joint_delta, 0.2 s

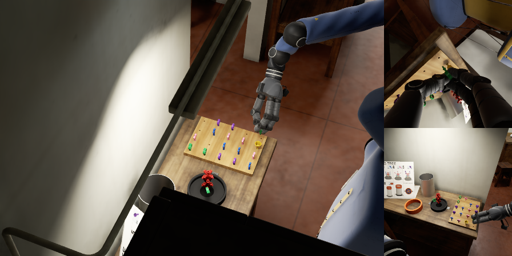R joints 112 79 -116 129 -49 35 8, 512 -255 62, -13 73 -67, -76 36 54, 0, tips 0 -6 175, 15 7 177, -15 5 176. Torso joints 598. Camera 110 1013 1655, 30 -56 -78, -87 -49 2

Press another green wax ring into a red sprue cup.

R519452509493506497587500t500514493i500488494m500493496
